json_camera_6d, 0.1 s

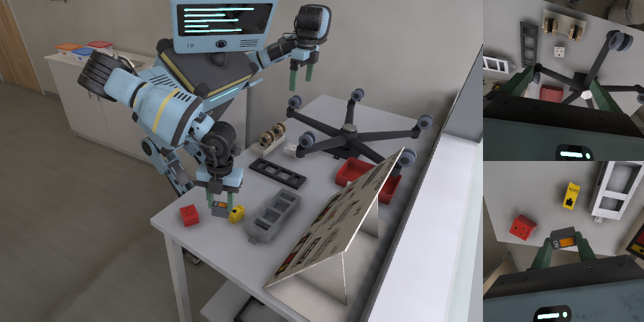R -58 121 824, -2 82 57, 97 16 -19, 44. L 211 -279 1067, -2 81 58, 60 -45 66, 110. Base. Camera 681, 2 -82 -58
{"right": {"position": [-0.058, 0.121, 0.824], "rotation": [0.246, -0.549, 0.799, 0.969, 0.158, -0.190], "gripper": 0.044}, "left": {"position": [0.211, -0.279, 1.067], "rotation": [-0.800, -0.365, 0.475, 0.599, -0.455, 0.659], "gripper": 0.110}, "base": [0.000, 0.000, 0.000]}

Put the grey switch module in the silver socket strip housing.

{"right": {"position": [-0.006, 0.109, 0.829], "rotation": [0.441, -0.504, 0.742, 0.897, 0.269, -0.350], "gripper": 0.034}, "left": {"position": [0.211, -0.279, 1.067], "rotation": [-0.800, -0.366, 0.475, 0.599, -0.455, 0.659], "gripper": 0.110}, "base": [0.000, 0.000, 0.000]}
